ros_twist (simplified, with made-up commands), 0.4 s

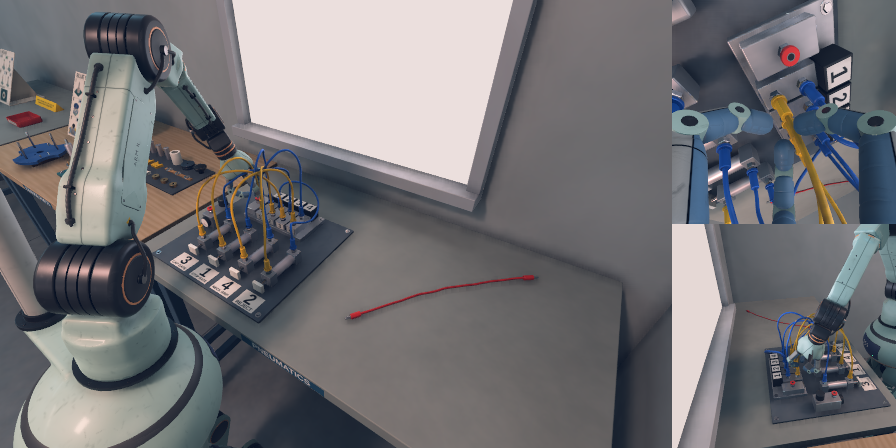R 494 212 110, 27 -26 -93, 60 -71 37, 21, tips 0 -19 132, 15 9 132, -15 9 132. Base. Camera -125 -522 693, 65 46 -60, 57 -82 -1

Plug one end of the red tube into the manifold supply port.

twist: {linear: {x: -0.049, y: 0.065, z: 0.161}, angular: {x: 0.15, y: -0.31, z: 0.32}}
gripper: {position: 0.031}
thumb: {thumb_x: 0.000, thumb_y: 0.000, thumb_z: 0.000}
index: {index_x: 0.000, index_y: 0.000, index_z: 0.000}
middle: {middle_x: 0.000, middle_y: 0.000, middle_z: 0.000}
cmd_vel: {linear: {x: 0.000, y: 0.000}, angular: {z: 0.000}}
